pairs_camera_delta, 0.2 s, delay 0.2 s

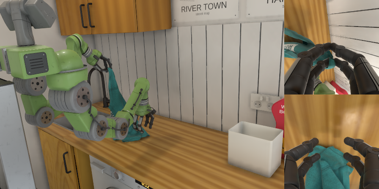R 10 187 1447, 4 93 37, -69 29 -66, 49, tips 18 -33 147, 18 33 147, -18 33 147, -18 -33 147. L -206 -155 1530, 61 49 62, 51 -84 17, 0, tips 18 3 147, 18 -6 149, -18 -5 148, -18 10 148. Base. Camera 1567, -8 -96 -27

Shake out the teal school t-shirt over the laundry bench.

R: position x=+0 y=+0 z=-1 rotation rx=+0.2 ry=+0.0 rz=+0.1 grip=-1 thumb thumb_x=+0 thumb_y=+0 thumb_z=+0 index index_x=+0 index_y=+0 index_z=+0 middle middle_x=+0 middle_y=+1 middle_z=+0 ring ring_x=+0 ring_y=+0 ring_z=+0 | L: position x=+1 y=+0 z=-1 rotation rx=+0.0 ry=-0.1 rz=+0.0 grip=+1 thumb thumb_x=+0 thumb_y=-27 thumb_z=-17 index index_x=+0 index_y=+40 index_z=-28 middle middle_x=+0 middle_y=+37 middle_z=-26 ring ring_x=+0 ring_y=-38 ring_z=-25 | base forward=+0 left=+0 turn_left=+0.0
